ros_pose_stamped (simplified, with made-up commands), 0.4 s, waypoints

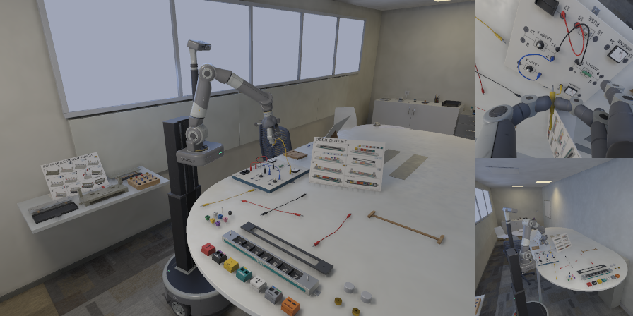R 484 250 241, 23 -2 -97, -25 97 -8, 4, tips 0 -16 159, 30 94 176, 0 11 161, -30 95 177. Base. Camera 1250 -1362 798, -51 79 -35, 84 54 -2
pose: {position: {x: 0.4843, y: 0.2498, z: 0.2412}, orientation: {x: -0.128, y: 0.985, z: -0.027, w: 0.114}}
gripper: {position: 0.0036}
thumb: {thumb_x: 0.0000, thumb_y: -0.0164, thumb_z: 0.1590}
index: {index_x: 0.0303, index_y: 0.0943, index_z: 0.1765}
middle: {middle_x: 0.0000, middle_y: 0.0105, middle_z: 0.1606}
ring: {ring_x: -0.0303, ring_y: 0.0948, ring_z: 0.1766}
base: {forward: 0.0000, left: 0.0000, turn_left: 0.000}

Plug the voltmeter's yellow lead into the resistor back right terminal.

pose: {position: {x: 0.4829, y: 0.2801, z: 0.2323}, orientation: {x: 0.074, y: 0.977, z: -0.017, w: 0.199}}
gripper: {position: 0.0000}
thumb: {thumb_x: 0.0000, thumb_y: -0.0003, thumb_z: 0.1478}
middle: {middle_x: 0.0000, middle_y: -0.0132, middle_z: 0.1437}
base: {forward: 0.0000, left: 0.0000, turn_left: 0.001}
